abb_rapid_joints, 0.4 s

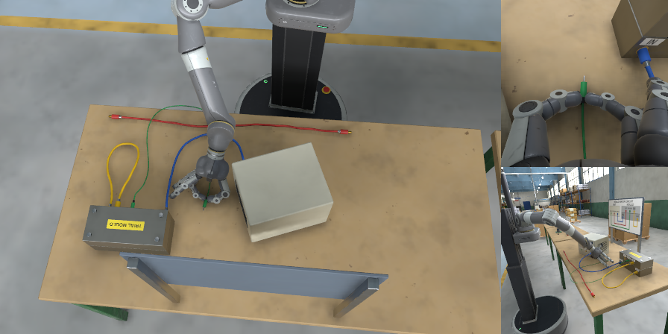R joints 58 83 48 96 38 -37 6, 738 -215 860, 66 -13 -74, -4 -99 14, 4, tips 0 -16 159, 30 112 167, 0 11 160, -30 117 163. Torso joints 919. Base. Camera 1247 93 2408, -39 -10 -91, -19 98 -3
MoveAbsJ [57.7,82.7,47.8,96.5,38.2,-37.1,6.0], vmax, fine, tool0;
g_MoveTo 3.9;
Set_thumb [0.0,-16.4,158.6];
Set_index [30.3,112.0,167.2];
Set_middle [0.0,10.8,160.1];
Set_ring [-30.3,117.3,163.5];
Set_torso [919.4];
Set_base [0.0,0.0,0.0];

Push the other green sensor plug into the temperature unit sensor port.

MoveAbsJ [57.8,82.8,47.9,96.4,38.1,-36.6,6.0], vmax, fine, tool0;
g_MoveTo 0.0;
Set_thumb [0.0,-1.4,148.4];
Set_index [30.3,99.8,173.8];
Set_middle [0.0,-12.1,144.6];
Set_ring [-30.3,108.7,169.5];
